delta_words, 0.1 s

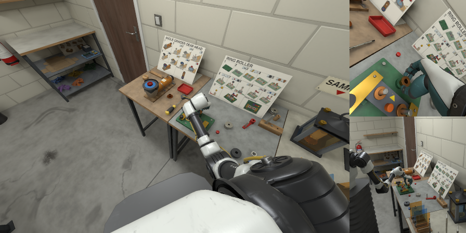R 170 641 545, 4 100 0, 48 -2 88, 24, tips 15 26 124, 24 65 125, 6 65 126, -10 43 56, -22 42 51. Base. Head -22 52. Camera 701, 0 79 61, 100 0 0

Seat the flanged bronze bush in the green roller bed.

R down 7 close 15t501516496i499493498m500492497r500499500l501500500 B500500500
